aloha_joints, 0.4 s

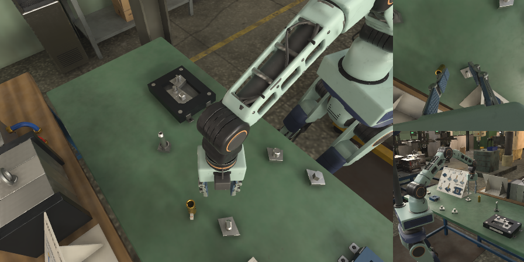R joints -18 48 0 70 0 62 127, 615 181 131, 0 -1 -100, -94 34 0, 60. Torso joints 405. Base. Camera 721 389 736, -16 -55 -82, -93 35 -6
[-0.306, 0.835, -0.006, 1.228, -0.001, 1.084, 2.222, 0.43, 0.405, 0.000, 0.000, 0.000]

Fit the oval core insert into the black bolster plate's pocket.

[-0.405, 0.971, -0.005, 1.088, 0.004, 1.076, 2.301, 0.43, 0.405, 0.000, 0.000, 0.000]
